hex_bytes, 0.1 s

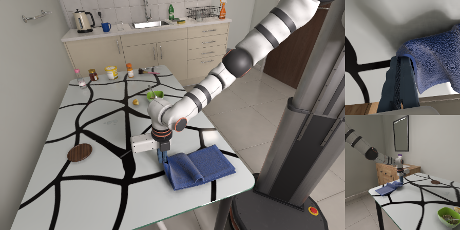R -63 504 424, -7 100 -3, 95 7 29, 4. Camera 553, -3 59 81, 100 5 0

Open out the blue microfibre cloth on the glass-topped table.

80378584D8767ED7EBD7D
